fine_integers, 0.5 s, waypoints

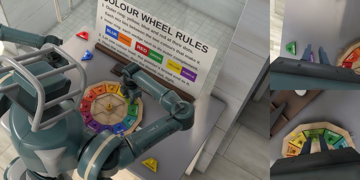R 427 -70 37, -1 1 -100, -41 -91 0, 26. L 334 268 60, 0 0 -100, 17 -99 0, 27. Base. Camera -296 -528 1401, 47 28 -83, 56 -83 4
42685,-7048,3704,-30675,6561,159,2650,33448,26782,6001,-31259,-2620,-16,2670,0,0,0

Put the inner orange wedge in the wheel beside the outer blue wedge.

45330,-12037,7040,-30702,6509,186,2654,33450,26783,5997,-31259,-2622,-14,2670,4,-2,0
